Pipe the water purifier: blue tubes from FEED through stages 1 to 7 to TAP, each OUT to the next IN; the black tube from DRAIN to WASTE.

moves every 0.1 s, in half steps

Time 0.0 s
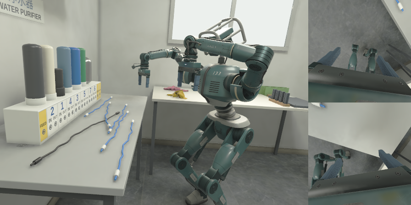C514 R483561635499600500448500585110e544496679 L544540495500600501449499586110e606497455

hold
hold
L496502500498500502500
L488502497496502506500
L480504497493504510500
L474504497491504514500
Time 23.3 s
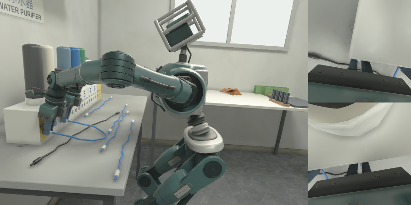C514 R404580465474596492501509600012e454521534 L405582429475597504503496600012e477512383

L460498500504500508500
hold
R496506500500500498500
hold
R496504500 L466498500
R498502500 L484498499502500500500
R500500500 L500498500502500496500
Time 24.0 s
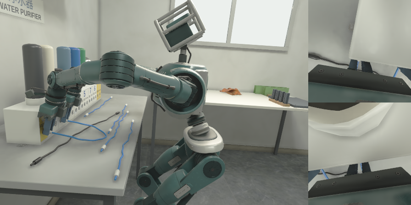C514 R404580465475596492501508600012e454521534 L404582429474596504502496600012e477512383

R500498500500500500500 L504498500502502494500
hold
hold
L500500502502500498500
R498500502500500500510 L500500502500500500510
R498500502500500500508 L500500502500500500508
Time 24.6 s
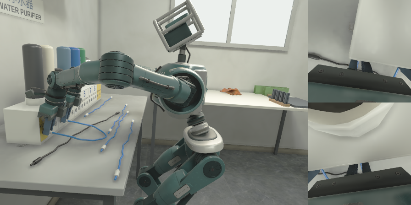C514 R404580465475596492501508600016e454521535 L404582429474596504502496600013e477512383

R500500500
hold
R502500498 L500498498
R504492500 L502492498
R508482502 L508482498
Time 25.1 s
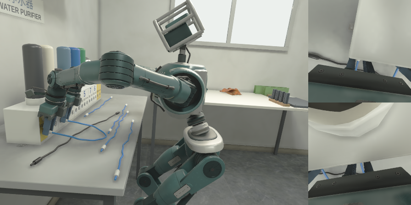C514 R404579465475596492501508600020e454520535 L404582429474596504502496600020e478512383

R518466509500502500500e503470516 L520466497
R529456516500504500500 L530454494500498500500
R540454536500510500500 L540454498500490500500
R545464557502518500503 L546464507500482500500e527474489
R544480579502528500500 L545480519500472498500
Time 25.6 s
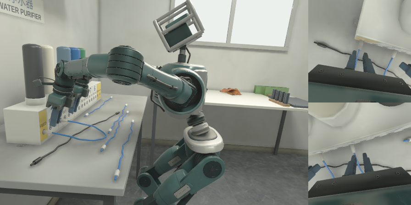C514 R413569472474596494508508599023e455511544 L413572429473596502496496600020e484508379

R541494594502534500500 L542492528500466498500
R538500604502538498500 L540500534500462498500
R538500606502542498500 L540500536500460498500
R540500604502542498500 L540502534500460498500
R540502606502542498500e528476580 L540500536500460498500
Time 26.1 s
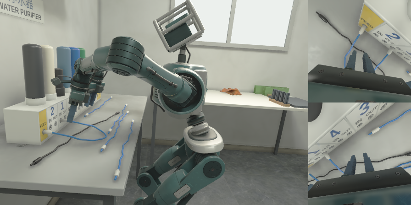C514 R424568498474596505541507591023e458504567 L423571437475596493462497593020e483502383

R540502606502540498500e532480578 L540500536500460498500
R540500606504540498500 L540502536500460498500
R540500606504542498500 L542502536500458498500
R540500604502542498500 L540500536500458498500
R540500604502540498500 L540500534500460498500e484474539
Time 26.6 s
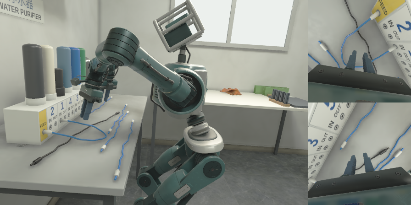C514 R434568526478596515571505570023e468501587 L434570446480596483431498572020e478497391

R540500604502540496500 L542502536500460498500e484474541
R540500602502540496500 L542504536500460498500e484478541
R542504603502540498500 L542504536500460496500
R542506603502540498500 L542506536500460496500
R540510602502540498500e570526568 L542512536502460498500
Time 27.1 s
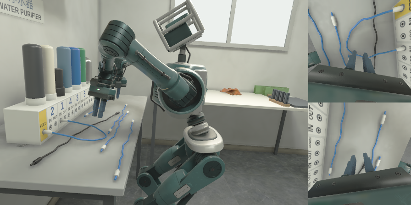C514 R446569553488597522592503539023e484506608 L445571456488596476410499543020e474491402

R538516600502540498500 L540518536502460498500
R541520598502540496500 L540522536500460498500
R539524592502536496500 L538524536500462498500
R535522582502532498500 L534524532500466498500
R526518564500526500500 L527518524500476498500
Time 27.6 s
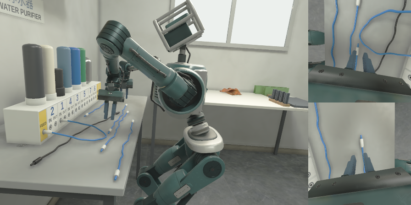C514 R456574578498597526600500506023e503517623 L455577465497596474400500509020e469490413

R518512543500518500500 L517512515500484498500
R509506521 L508508506502492500500
hold
L500500500500500500500
hold
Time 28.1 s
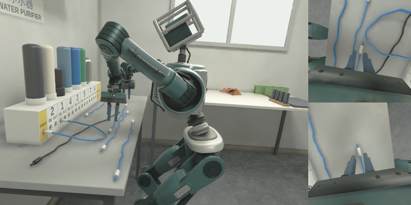C514 R458576584500597526600500498023e509522625 L458578468499597474400500502020e468491416

R498502500 L500502500
R498514502 L496512498e500500504
R498528504 L492524496
R498542506 L490534493
R498546508 L490538491500498500500
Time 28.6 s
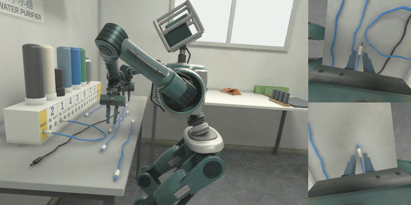C514 R458581585500597526600500498023e508523625 L456583467499597474400500502020e467492417

R498542508 L492536494
R500534508 L496532494
R500524506 L498524494
R500516504 L500518496
R500508502
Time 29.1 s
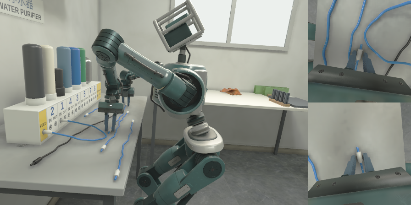C514 R458590586500597526600500498023e509525626 L455590465500597474400500501020e464496417

hold
L500500500
R500502500500500498477 L500500500500500500480
hold
hold
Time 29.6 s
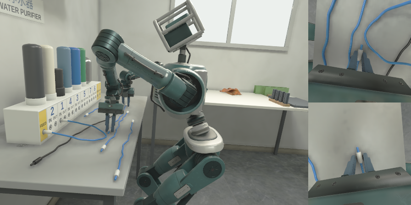C514 R458590586501597526600500498023e509525626 L455591465500597474400500501013e464496417

hold
hold
hold
hold
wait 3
R502494498 L500492500
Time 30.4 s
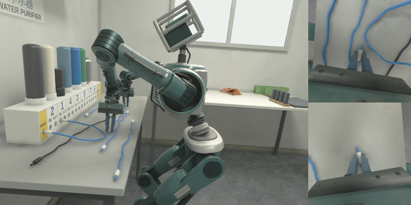C514 R457590586500597526600500498012e508525626 L455591465500597474400500501012e464496417

R500482496500498500500 L498480500500504500500
R493460486500492500500 L494462496500510500500
R487440473500484500500 L490444493500516500500
R482426459500476500500 L484432491500522502500e530468474
R477420447500472502500 L479424489500528502500e534468472
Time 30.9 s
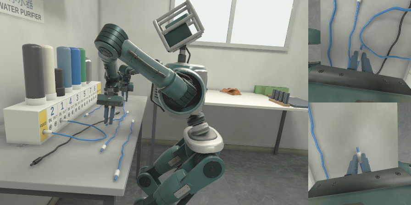C514 R455578581498597526600500509012e505521624 L453579464497597474401500512012e469492413

R474420434500468502500 L475424485500534502500e534474466
R470428426500466502500 L471432482500536502500
R467442418500462500500 L469446482500538502500
R463458410498460500500 L465458480500540502500
R459474402498460502500 L461472478502540504500
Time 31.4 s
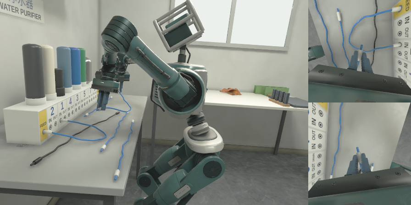C514 R447560561488597523591501541012e490507613 L446563459488597478410499544012e476488403

R460488400498460502500e438462434 L461486480502540504500
R460496398498460502500 L461494480500540502500
R458498399498460502500 L461498478500540502500
R458500399498460502500 L459498478502540502500e510518470
R458500397498460502500 L459500478502540502500e510518470
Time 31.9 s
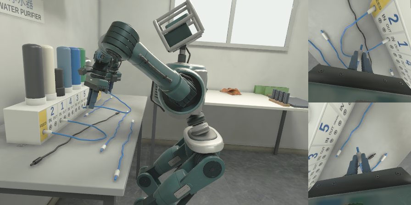C514 R436559534479596516570503571012e473500594 L435561453479597486432496574012e478493395

R460502398498462502500 L461500478502540502500e508520472
R460502396498460502500 L461500478500540502500
R458506395498460502500 L461502478500542502500
R458510397496460500500 L461508478502542502500
R460520400496458500500e470514426 L461518478502542502500
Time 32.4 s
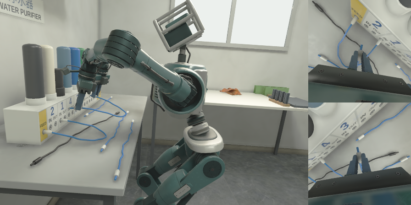C514 R425560506475597506540504591012e461502574 L425562448475597496464495593012e480499387

R461530402498458502500e472522426 L461530480502540502500
R465544410498460502500e474534432 L465544482500540502500
R467556416498464502500 L467554482500536500500
R468562426498472502500 L471560484500528500500
R474564434498478500500 L475562487502522500500
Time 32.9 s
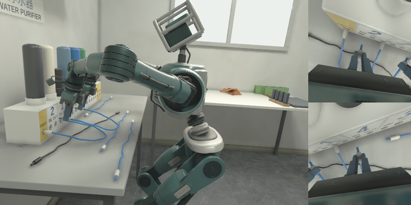C514 R415572482473596496507506600012e455511555 L416574443476597506497493600012e478509384

R481552453498488500500 L481552489e492520498
R488536471 L488534493500504502500
R495516488 L496514498
L500506500
R500500500
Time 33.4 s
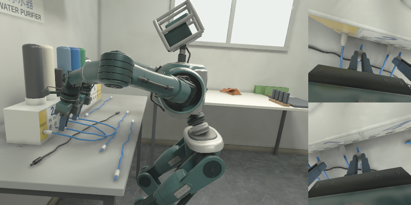C514 R412580475474596494502507600012e453516548 L413582441475597507503493600012e477512383

L500500500500500498500
L500500500
hold
hold
R494500500 L492500502
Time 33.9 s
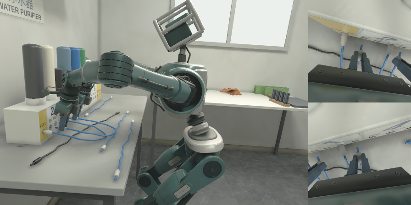C514 R412580475474596494502507600012e453516548 L413582441476597507503493600012e477512384

R486500499498498500500 L482500501498500500500
R482500499 L478502501
R482500501 L480502501498500502500
R484500499 L484500499498500502500
R484500499 L484500499
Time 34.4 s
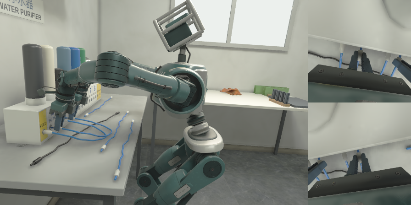C514 R408580475474596493501508600012e453518547 L408583441475597506503495600012e474513386

R484500499500500502500 L482500501
R482500501 L480502501500500502500
R484502501
L492504500
hold
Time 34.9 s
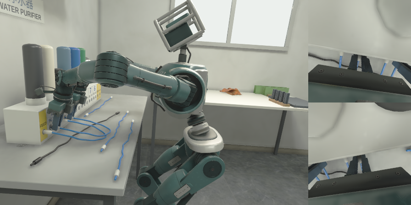C514 R406580475474596493501508600012e453518546 L406582441475597505503495600012e473513388

hold
hold
R480504501500500504500 L482504501502500502500
R470504500500500506500 L472504500502500504500
R462504500 L464504500500500506500
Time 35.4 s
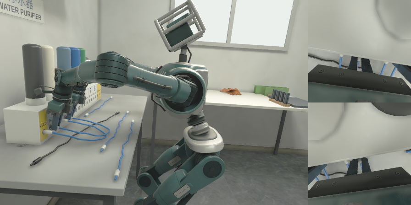C514 R405580475474596493501507600012e453519545 L405582441476597506503495600012e472513388

R456506500500500508500 L458504500
R456506502 L462504502
R464506500498500508500
hold
hold
R486502499498500504500 L486502499502502502500
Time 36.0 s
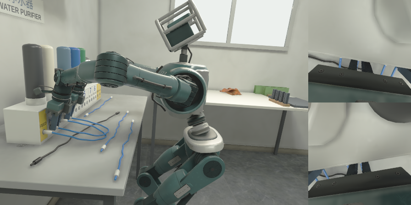C514 R404580475473596494501507600012e453519544 L405582441475597504502496600012e471514389

R502500500498500500500 L502500500502502500500
R506500500 L506500500502502498500
R504500500498500500500
hold
hold
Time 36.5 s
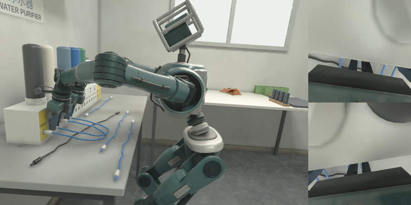C514 R404580475473596492501508600012e452519546 L405582441475597505503496600012e472513388

R500500500 L500500500
R498500500500500500510 L498500500500500500510
R500500500500500500508 L500500500500500500508
hold
hold
L500498500
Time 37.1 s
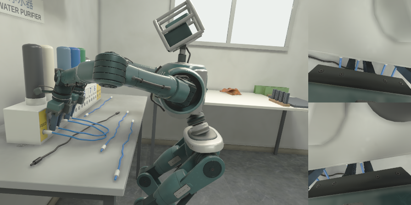C514 R404580475473596492501508600020e453519546 L405582441475597505503496600020e472513388

R502492502 L502492500
R506482502 L506482498
R518466505 L518466495e517480491
R532456510502504500500 L533456488500496500500
R549456519502514500500 L550456473500486500500
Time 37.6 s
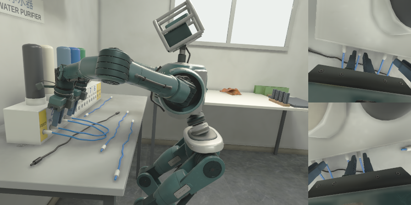C514 R408573476473596493502508600020e453515548 L408576440475597504502496600020e475510386

R563464522500524500503 L562464459500476500503
R573478526502538500500 L573480444498462498500
R577492528502548498500 L580492436498450498500
R578500530502554498500e514466507 L582500430500444498500e569506452
R578500530502554498500 L582502430500444498500
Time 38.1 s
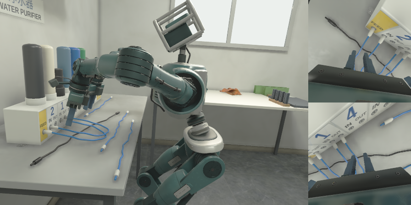C514 R427568483473596504536507593023e456505553 L428570425475597495466496594023e492509373

R582498531504556498500 L584502429498442498500
R581500529502556498500 L584502429498442498500
R583500529502558498500 L586502427498442498500
R583500529502556498500 L586502429498442498500
R583502527502556498500 L584504429498442498500
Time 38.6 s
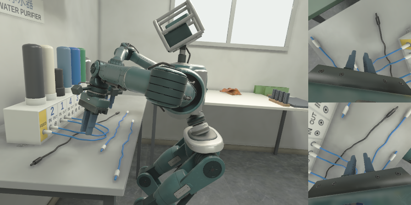C514 R449568491480596518577504563023e459498554 L450571407482597482423498564023e512520362

R583506527500556496500e510478497 L586506429500442498500
R583512527500556496500 L584514431500442498500
R583518525500554498500 L582522432498444496500
R577526524502550498500 L578528436498446496500
R569528522500546498500 L571528442500452498500e580552510
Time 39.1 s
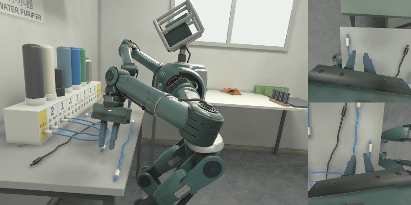C514 R471572497493597525598502519023e461494553 L472575390494597475402499519023e533540359

R551524515500536498500 L555524455500464498500e570526510
R533516510500524498500 L538518470498476498500e546508509
R516508505 L517508485498488498500e520500503
R506504502
L500500500
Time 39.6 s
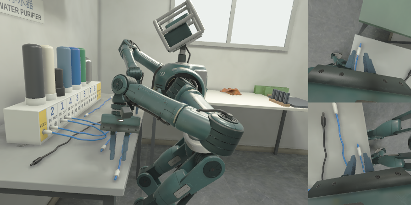C514 R479576500500597526600500501023e461495552 L481578383500597474400500499023e544543361

hold
R498502500 L500502500
R498514502 L498512502
R498528504 L498526504e508490498
R498540508 L498538504
